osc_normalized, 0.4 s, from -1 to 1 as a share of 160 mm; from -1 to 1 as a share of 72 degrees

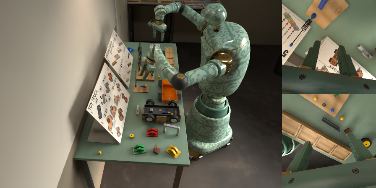R 483 -235 222, 1 -1 -100, 73 -68 1, 71. L 574 182 147, 36 6 -93, -49 86 -14, 35. Base. Camera 486 1338 1017, 6 -75 -66, -100 -8 0

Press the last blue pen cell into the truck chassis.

[0.000, 0.000, 0.000, 0.000, 0.000, 0.000, -0.29, 0.093, -0.294, -0.434, 0.119, -0.074, -0.235, 0.37, 0.000, 0.000, 0.000]
